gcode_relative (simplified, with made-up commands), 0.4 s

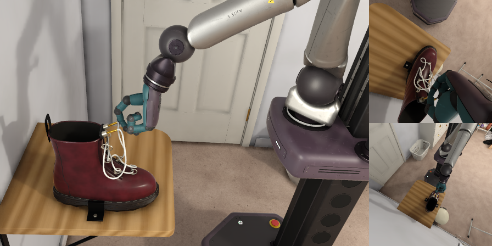R 575 133 236, 87 1 -50, -48 25 -84, 0, tips 18 40 106, 20 50 107, 7 45 63, -10 43 56, -22 42 51. Base. Camera 507 815 748, -10 -80 -59, -99 5 11

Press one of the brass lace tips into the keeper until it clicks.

G91 G1 X-14.4 Y5.4 Z8.7 A0.0 B0.0 C0.0 S0.3
